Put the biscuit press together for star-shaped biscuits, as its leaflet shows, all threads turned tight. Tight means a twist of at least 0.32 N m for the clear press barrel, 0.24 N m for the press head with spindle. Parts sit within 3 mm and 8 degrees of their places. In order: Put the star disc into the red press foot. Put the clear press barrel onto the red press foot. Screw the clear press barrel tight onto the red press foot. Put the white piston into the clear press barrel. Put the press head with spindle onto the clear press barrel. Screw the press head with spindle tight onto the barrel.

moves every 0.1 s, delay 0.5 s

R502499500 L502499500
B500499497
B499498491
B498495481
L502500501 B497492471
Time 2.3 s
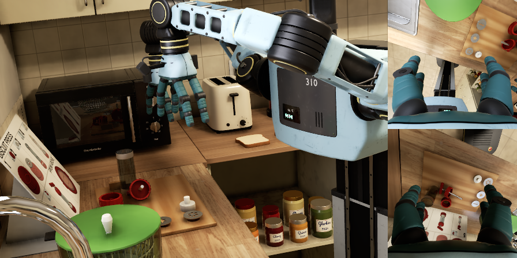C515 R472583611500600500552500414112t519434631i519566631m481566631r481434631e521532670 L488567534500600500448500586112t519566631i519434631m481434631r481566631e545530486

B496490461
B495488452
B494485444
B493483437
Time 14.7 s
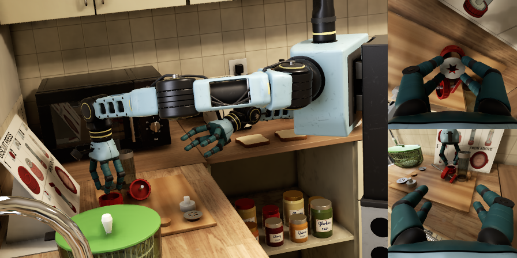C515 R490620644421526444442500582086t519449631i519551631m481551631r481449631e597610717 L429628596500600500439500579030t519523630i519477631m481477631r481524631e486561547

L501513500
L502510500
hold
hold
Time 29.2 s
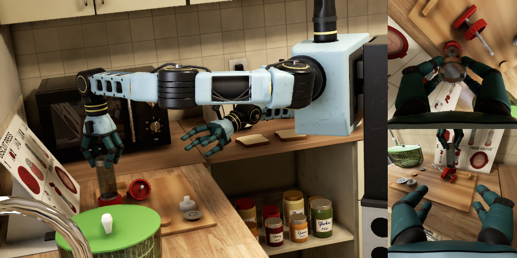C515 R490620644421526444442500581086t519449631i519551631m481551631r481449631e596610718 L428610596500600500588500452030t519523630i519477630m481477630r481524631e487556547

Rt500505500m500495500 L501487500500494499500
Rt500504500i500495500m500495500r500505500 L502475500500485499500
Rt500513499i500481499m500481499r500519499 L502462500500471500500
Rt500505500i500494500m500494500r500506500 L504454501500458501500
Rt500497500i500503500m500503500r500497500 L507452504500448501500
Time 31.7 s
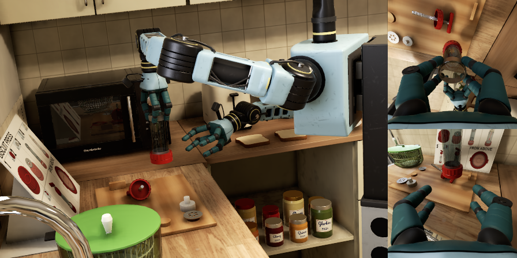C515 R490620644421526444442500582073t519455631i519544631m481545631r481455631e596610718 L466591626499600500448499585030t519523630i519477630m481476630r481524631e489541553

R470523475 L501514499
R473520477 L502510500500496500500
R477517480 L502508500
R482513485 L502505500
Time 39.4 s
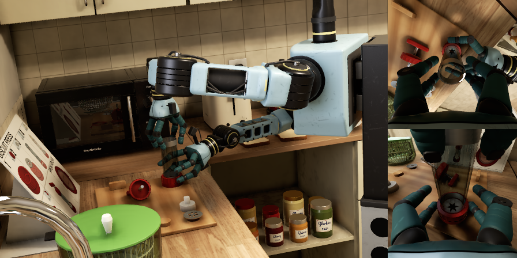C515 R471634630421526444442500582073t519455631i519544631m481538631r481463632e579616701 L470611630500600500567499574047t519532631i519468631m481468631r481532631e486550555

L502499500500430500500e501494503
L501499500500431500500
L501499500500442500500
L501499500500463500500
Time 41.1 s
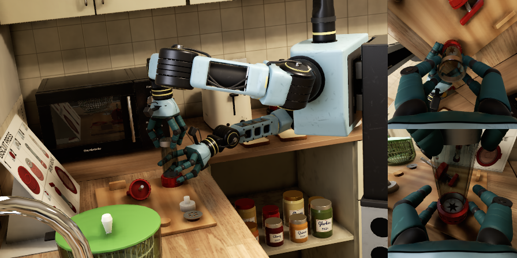C515 R471634630421526444442500582073t519455631i519544631m481538631r481463632e579616701 L470611630500600500414500551036t519525632i519473631m481476631r481523631e487546555

L501510500t499486496i500524492m500518494r500484494
L501510500t499484495i500526491m500521492r500480492
hold
L501510500500503500500i500525491
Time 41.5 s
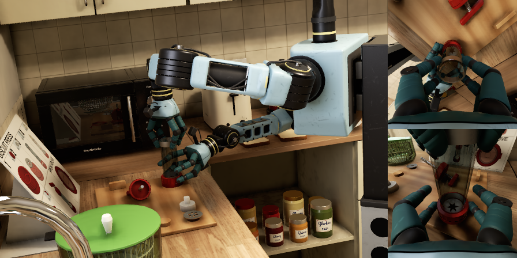C515 R471634630421526444442500582073t519455631i519544631m481538631r481463632e578616702 L470611630500600500414500551034t519524631i519474631m481477630r481521630e487546555

L501510500500519500500
L501510500500538500500
L501510500500554500500
L501511500500561500500
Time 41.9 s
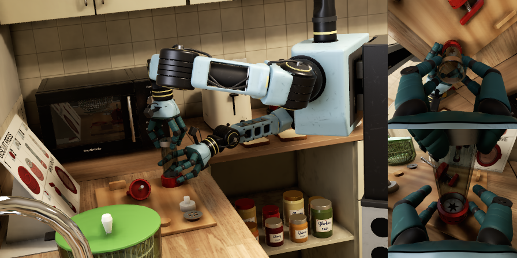C515 R471634630421526444442500582073t519455631i519544631m481539631r481464632e578616702 L470612630500600500414500551033t519523630i519474630m481478630r481520629e487546556

L500510500500564500500
L500510500500565500500
L500510500500565500500
L500510500500565500500
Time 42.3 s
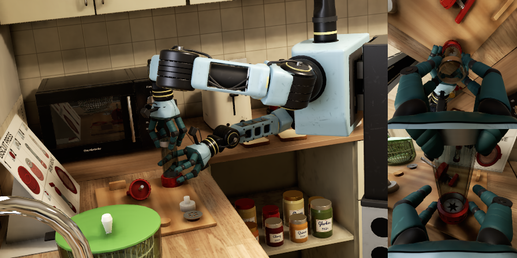C515 R471634630421526444442500582073t519455631i519544631m481539631r481464632e578616702 L470612630500600500428500569033t519523630i519474630m481478629r481520629e487547556

L499510500500565500500
L499511500500565499500
L499511501500565499500
L499510501500565499500
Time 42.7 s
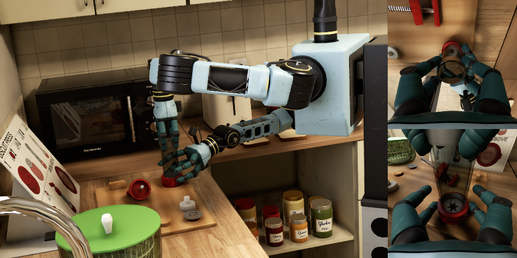C515 R471634630421526444442500582073t519455631i519544631m481539631r481464632e578616702 L470612630500600500489500599033t519523630i519474630m481478629r481519629e486549556

L499510501500565500500
L499510501500563500500
L500511501500553499500
L500510502500541499500
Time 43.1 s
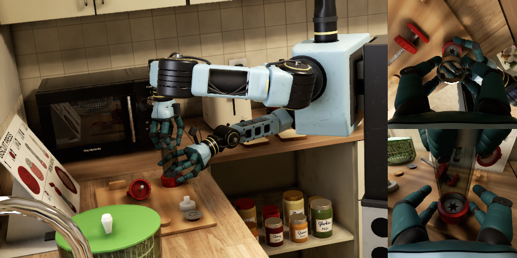C515 R471634630421526444442500582073t519455631i519544631m481539631r481464632e578616702 L471612629500600500556500583033t519523630i519474630m481477629r481519629e486551555

L500510502500532499500
L500511502500528500500
L500511502500526500500
L500511502500526500500
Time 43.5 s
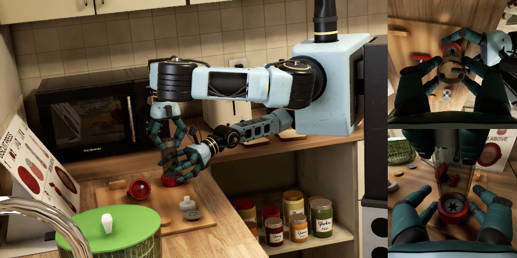C515 R471634630421526444442500582073t519455631i519544631m481539631r481464632e578616702 L470612629499600500596501527033t519523630i519474630m481478629r481520629e486553555

L500510502500526499500
L500510502500526499500
L501510502500526499500
L501510502499526500500
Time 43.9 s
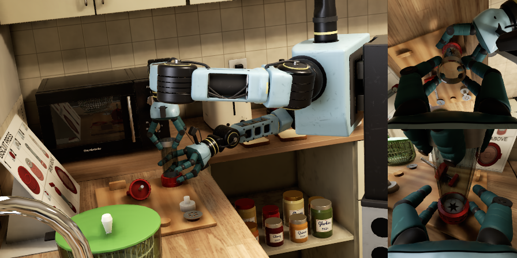C515 R471634630421526444442500582073t519455631i519544631m481539631r481464632e578616702 L470612629499600500600501491033t519523630i519474630m481478629r481520629e486554555

L502510502499527500500
L502510501499526500500
L503511501500522499500
R500500500500500500500 L500500500500498500500
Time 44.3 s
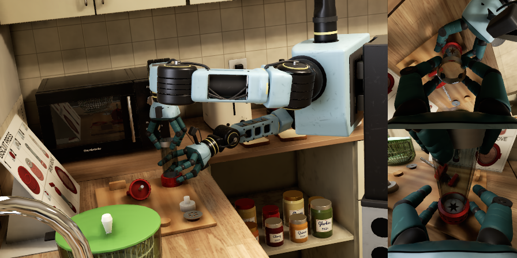C515 R471634630421526445443500582073t519455631i519544631m481540631r481465632e578616702 L470612629500600500593500464032t519523630i519474630m481478629r481520629e485555555

hold
hold
hold
hold
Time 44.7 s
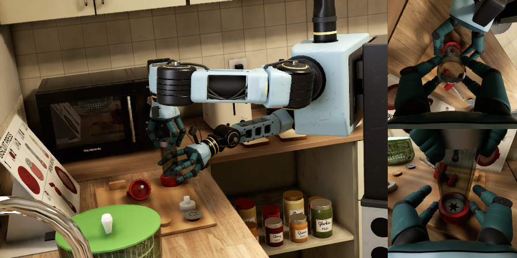C515 R471634631420526445443499582073t519455631i519544631m481540631r481466632e579617701 L470612630499600500581501441032t519522630i519474630m481478629r481520629e485555555

R502500499 L501499500500500500500
hold
hold
hold
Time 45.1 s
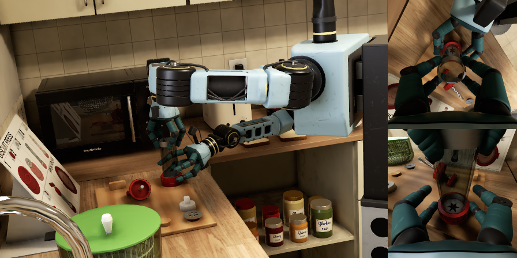C515 R470634631420526446444499583073t519455631i519544631m481540631r481465632e579617701 L469612630500600500583501445033t519523630i519474630m481478629r481520629e485555555

Lt500486495i500524492m500519493r500482493
L501500500t500493498i500512497m500509497r500491497
L501501500500501501500t500501500i500499500m500499500r500501500
Lt500502500i500498500m500498500r500502500
Lt500504500i500496500m500496500r500504500
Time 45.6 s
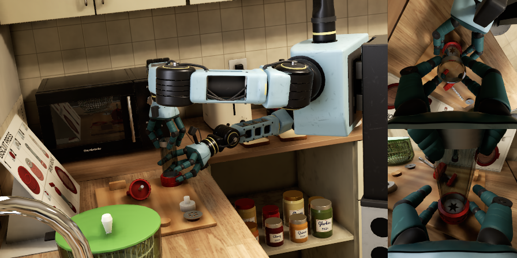C515 R470634631420526445443500582073t519455631i519544631m481540631r481465632e579617701 L469612630500600500584500445033t519523630i519474630m481478629r481520629e485555555

Lt499506501i500494501m500493501r500508501
Lt499507500i500493500m500491501r500510501
Lt499505500i500498500m500493501
Lt500502500m500497501r500504501
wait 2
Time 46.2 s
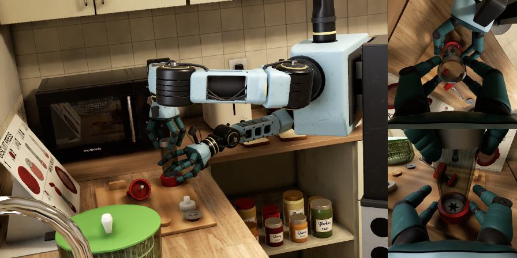C515 R470634631420526445443499582073t519455631i519544631m481540631r481465632e579617701 L469612630499600500583501444038t520526630i519472630m481476629r481523629e485555555

L502499499
hold
hold
L501498500
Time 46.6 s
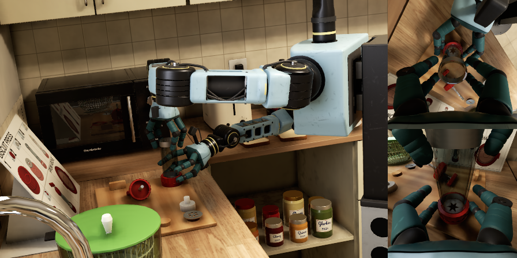C515 R470634631420526445443499582073t519455631i519544631m481539631r481464632e579617701 L469612630499600500583501444049t519533631i519468631m481468631r481532631e485555555

L501492500
L501482500
L503473496500491500500
L506468488500478500500
L511477475500463500500
L515492462500453500500
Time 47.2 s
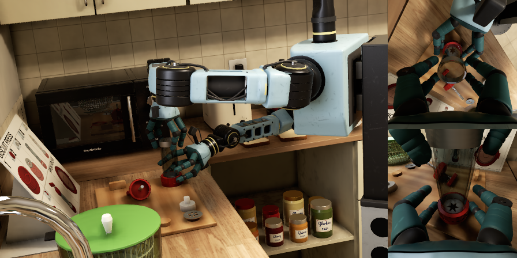C515 R470634631420526445443499582073t519455631i519544631m481539631r481464632e579617701 L470612630499600500583501444049t519533631i519468631m481468631r481532631e485555554

L519506452500447499500
L521514447500445499500
L523517445500444499500e522509449
L523519444500443499500e527510448
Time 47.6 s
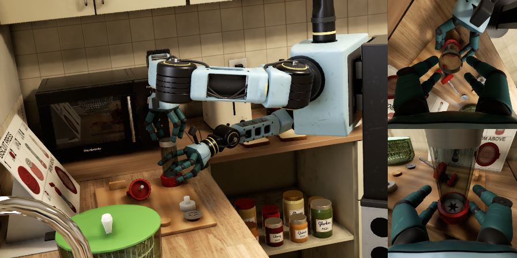C515 R470634631420526445443500582073t519455631i519544631m481539631r481464632e579617701 L470604628499600500590501455049t519532631i519468631m481468631r481532631e486553553

L523519444500443499500e531510450
L523519445500443499500
L523519446500444499500
L522520447500445499500
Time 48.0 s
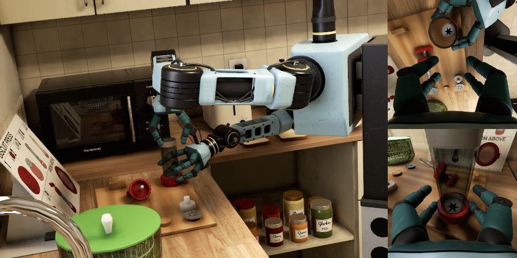C515 R470634630420526445443499582073t519455631i519544631m481539631r481464632e579617701 L475605613499600501599501511049t519532631i519468631m481468631r481532631e489553540

L520523454499449499500
L515527465499455499500
L510528478499463499500
L506525489499472499500
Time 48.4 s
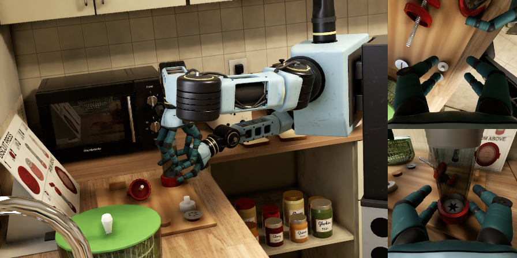C515 R470634630420526445443499582073t519455631i519544631m481539631r481464632e579617701 L481611595499600501574500567049t519532631i519468631m481468631r481532631e498557522

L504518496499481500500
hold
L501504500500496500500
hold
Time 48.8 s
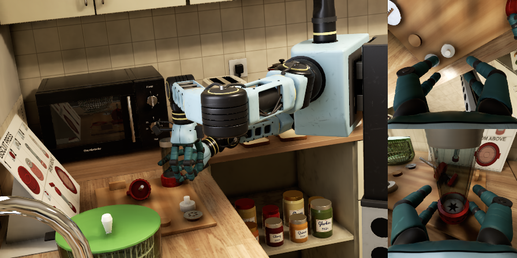C515 R471634630420526445443499582073t519455631i519544631m481539631r481464632e579617701 L486619581499600501528500596048t519532631i519468631m481468631r481532631e511562509

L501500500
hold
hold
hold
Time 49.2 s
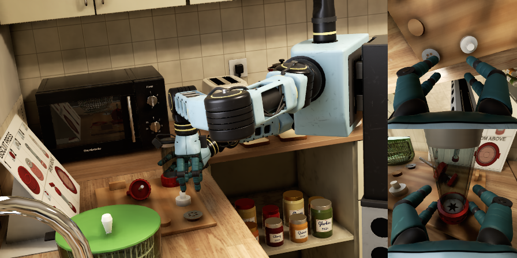C515 R470634630420526445443500582073t519455631i519544631m481538631r481464632e579617701 L487624579500600500507500600048t519532631i519468631m481468631r481532631e513564507

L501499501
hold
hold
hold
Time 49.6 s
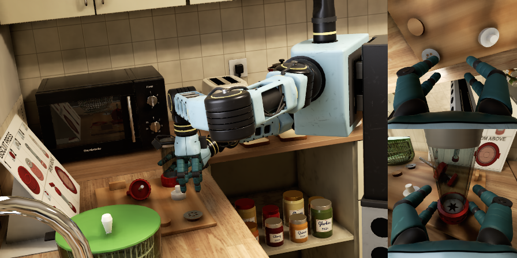C515 R470634630420526445443499582073t519455631i519544631m481538631r481464632e579617701 L487625579500600500507500600048t519532631i519468631m481468631r481532631e513564507

L498498511500503500500
L494496522500507500500
L488494536500512500500
L485493543500515501500
L485493544500515501500
L487495540500514501500e469490535
L491501529501511501500e479494526
L495507518501508500500e487495518
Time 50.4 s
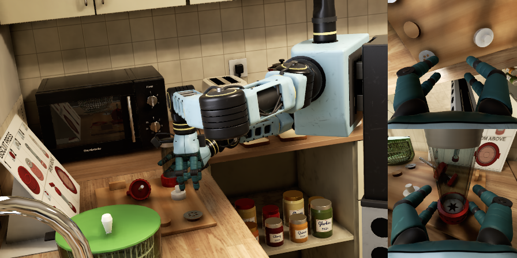C515 R471634630420526445443499582073t519455631i519544631m481539631r481464632e579617701 L486624582500600500511500599048t519532631i519468631m481468631r481532631e510563509

L498508508501505500500e494499509
Le498500503
hold
hold
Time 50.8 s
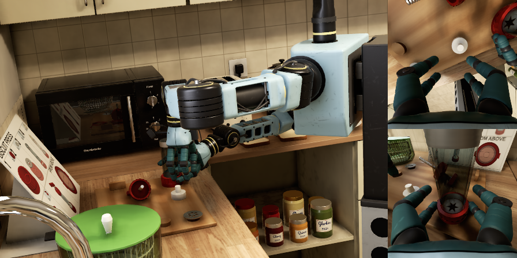C515 R470634630420526445443500582073t519455631i519544631m481538631r481463632e579617701 L481622596500600499527501596048t519532631i519468631m481468631r481532631e499561521

hold
Rm500491499r500508499 L501507501t500490500i500510500m500505500r500490500
R501499500m500501500r500501500 L502515500
Rt500501500i500499500r500499500 L502521500t500495500i500504500m500505500r500495500
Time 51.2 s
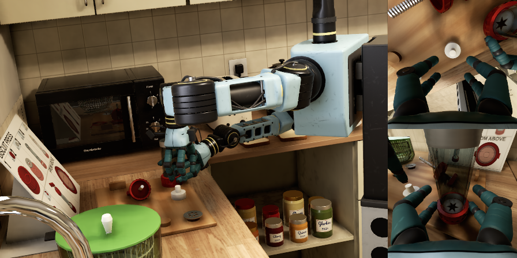C515 R470634630420526445443499582073t519455631i519544631m481538631r481463632e579617701 L480625599500600500532500595048t519532631i519468631m481468631r481532631e496560525

R501498500499500501500i500498500 L502522500t500497500i500504500m500505500r500496500
R502493501497499504500 L502520500m500505500
R503487502494499507500r500501500 L501515500m500503499r500496499
R504484503493499509500m500499500 L502510500t500492498i500512497m500512497r500487496
R504484503493499509500 Lt500497500i500505499m500506499r500494499
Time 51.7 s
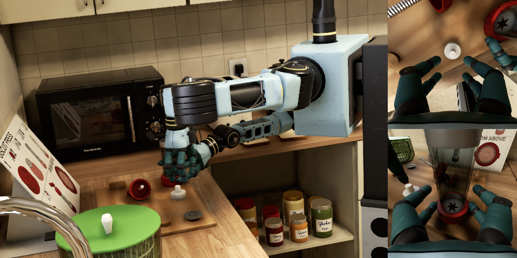C515 R470634630420526445443499582073t519455631i519544631m481539631r481463632e579617701 L480626599500600500532500595035t519525631i519474631m481471631r481526631e496560525

Rm500503500r500497500 Lt500501501i500499501m500500501r500502501
R502494501t500501500r500495500
Rr500495499 Lm500496501
L501499500
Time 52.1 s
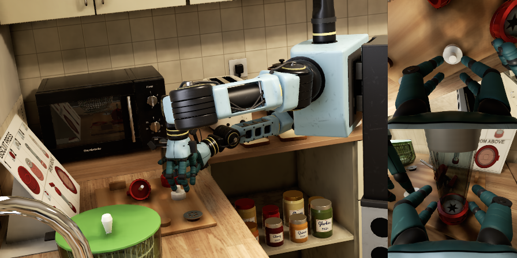C515 R470632630420522444443500582071t519456631i519543631m481540631r481461632e579617702 L480633599500600500532500595029t519523631i519477631m481476631r481523631e495562526

hold
Li500499500r500501500
Rt500512500i500489500m500488500r500512500 Lt500494500i500505500m500505500r500495500
hold
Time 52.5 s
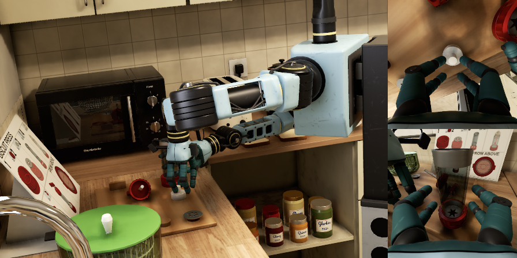C515 R471628631419513443442500582071t519456631i519543631m481541631r481460632e581617703 L480634599500600500532500595024t519521631i519480631m481480631r481519631e495563526

Rt500512500i500489500m500488500r500512500 Lt500494500i500505500r500495500
Rt500502500i500497500m500497500r500503500 Lt500495500i500505500m500505500r500495500
Rt500508499i500487498m500487498r500512498 Li500504500m500505500r500496500
Rt500515497i500477494m500477494r500522494 Lt500496499i500505499m500504499r500496499
Rt500520494i500471490m500470490r500529490 Lt500490495i500515493m500513494r500486494
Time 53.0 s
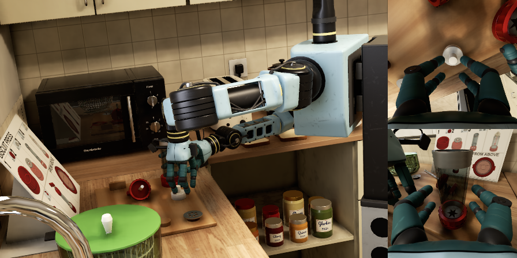C515 R471628631419513443442500582065t519459631i519541631m481541631r481459631e581617703 L480634599500600500532500595025t519521631i519479631m481479631r481521631e495563526

Lt500484492i500523488m500520489r500479489
L501493500t500488494i500520490m500515493r500485492
Rr500527491 L501482500t500489495i500519491m500508496r500491495
L501465501t500488495i500520491m500509496r500491495
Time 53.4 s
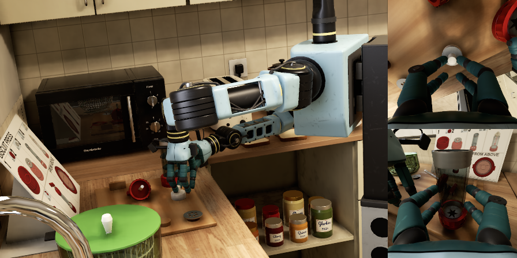C515 R471628631419513443442500582046t519469631i519531631m481531631r481469631e581617703 L480634599500600500532500595013t519514632i519485631m481485631r481514631e495563526

L501450501t500487494i500521489m500511494r500489494
L501439504t500486494i500522489m500512494r500488494
L500432508
L498433518e491475518
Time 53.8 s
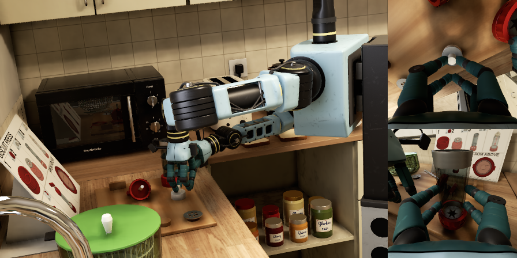C515 R471628631419513443442500582042t519471630i519530631m481530631r481471631e581617703 L480634599500600500532500595010t519512630i519486631m481494627r481505627e495563526

L494440533
L491451546
L489464555
L490475556
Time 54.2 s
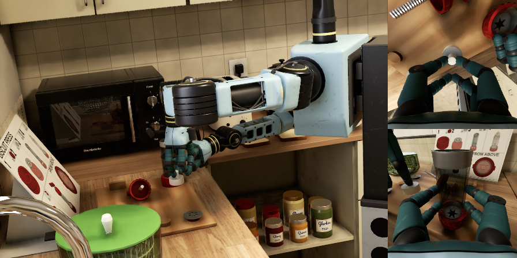C515 R471628631419513443442500582042t519471630i519530631m481530631r481471631e581617703 L480621599500600501532500595010t519512630i519486631m481494627r481505627e496560524

L491482551
L493487542
L495491531t500487495i500521490m500511495r500489494
L497494521
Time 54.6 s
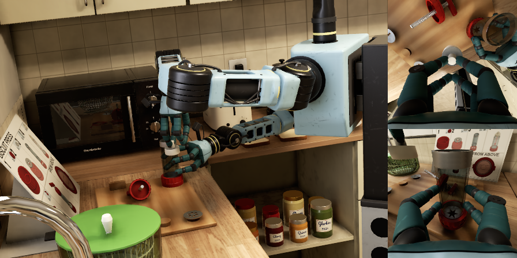C515 R471628631419513443442500582042t519471630i519530631m481530631r481471631e581616703 L478602607500600500532500595010t519512630i519486631m481494627r481505627e493552532

hold
hold
Lt500488495i500520491m500510495r500490495
Li500519491m500509495r500491495
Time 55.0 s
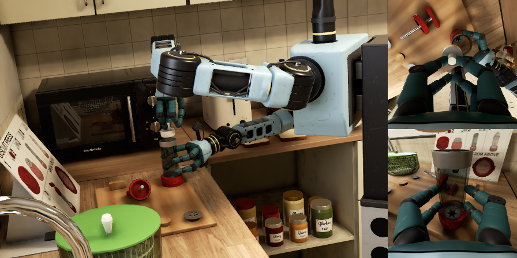C515 R471628631419513443442500582042t519471630i519530631m481530631r481471631e581617703 L475595624501600499532500595010t519512630i519486631m481494627r481505627e488547549

Lt500489495m500509496
L502501500i500518491m500508496r500492496
L501509499
L501517498499500501500
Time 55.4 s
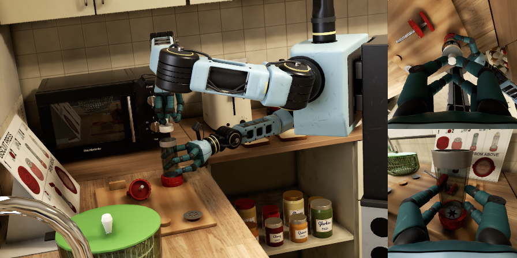C515 R471628631419513443442500582042t519471630i519530631m481530631r481471631e581617703 L474593629500600500532500595010t519512630i519486631m481494627r481505627e487546554

L501521498t499488495i500520490m500510495r500490495
L502519499i500521490m500511495r500489494
L502517499t500487494m500511494
L502515500
L501514500
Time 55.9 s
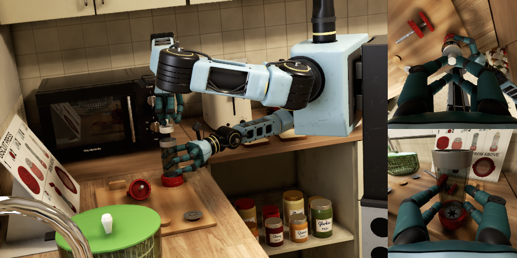C515 R471628631419513443442500582042t519471630i519530631m481530631r481471631e581616703 L474595629500600500532500595010t519512630i519486630m481494627r481505627e487547554

L501513500
L501509500i500522489m500511494r500488494
hold
hold
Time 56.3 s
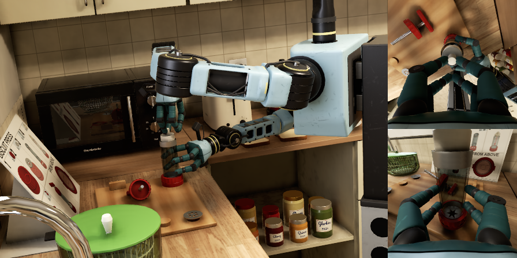C515 R471628631419513443442500582042t519471630i519530631m481530631r481471631e581616703 L475601629499600499532501595010t519512630i519486630m481494627r481505627e487549554

hold
hold
Lt500493497i500512495m500506497r500494497
Lt500501500i500501500m500501500r500500499
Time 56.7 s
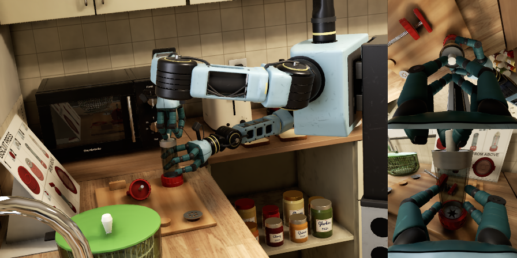C515 R471628631419513443442500582042t519471630i519530631m481530631r481471631e581616703 L474605629499600499532501595010t519512630i519486630m481494627r481505627e486551553

Lt500502500i500498500m500498500r500502500
Lt500504500i500496500m500496500r500504500
Lt500510500i500489500m500488502r500513502
Lt500522500i500477500m500475503r500526503
Lt500531501i500469500m500464503r500537503
Li500476500m500470502
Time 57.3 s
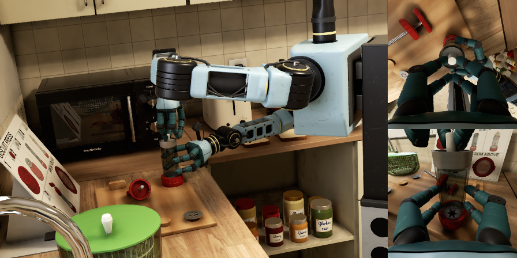C515 R471628631419513443442500582042t519471630i519530631m481530631r481471631e581616703 L474605629499600499532501595011t519513630i519486631m481493628r481506628e486551553

Lm500480500r500519500
hold
Lr500504500
Lr500502500
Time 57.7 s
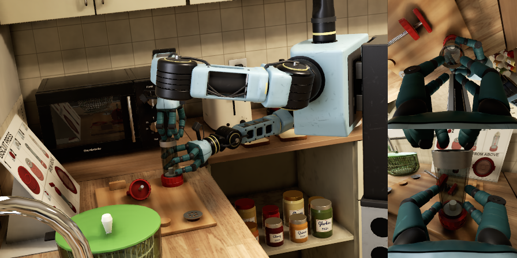C515 R471628631419513443442500582042t519471630i519530631m481530631r481471631e581616703 L474605629499600499532501595034t519525631i519475631m481482629r481518630e486551553

hold
hold
hold
hold
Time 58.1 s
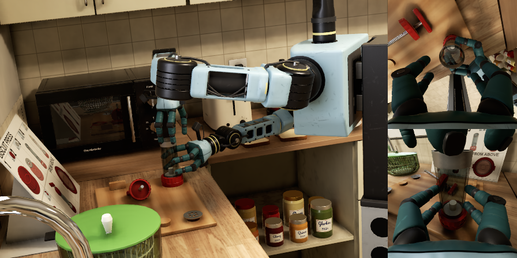C515 R471628631419513443442500582042t519471630i519530631m481530631r481471631e581616703 L474605629499600499532501595080t519549631i519452631m481453631r481547631e486551553

L501493500500502500500
L501484499500506500500
L491480496500513500500e502491500
L475486489500521500500
L458495483500528499500
L446503478500533500500
L443513477500535500500
L445524477500536501500
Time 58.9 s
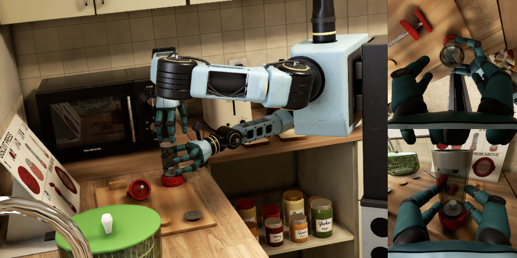C515 R471628631419513443442500582042t519471630i519530631m481530631r481471631e581616703 L474604629499600499534501594081t519549631i519451631m481451631r481548631e486550553

L455535481500535501500
L468545486500533501500
L481548491500530501500
L492546496500526501500
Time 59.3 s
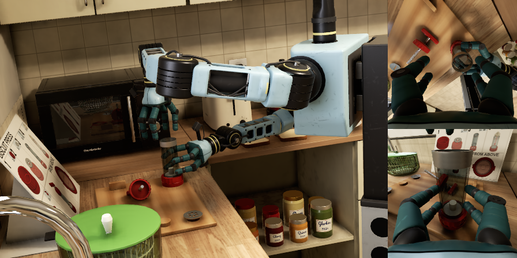C515 R471628631419513443442500582042t519471630i519530631m481530631r481471631e581617703 L463601625500600499558500582081t519549631i519451631m481451631r481548631e487550552

L498538499500521501500
L501529500500516501500
L501519500500511501500
L502511500
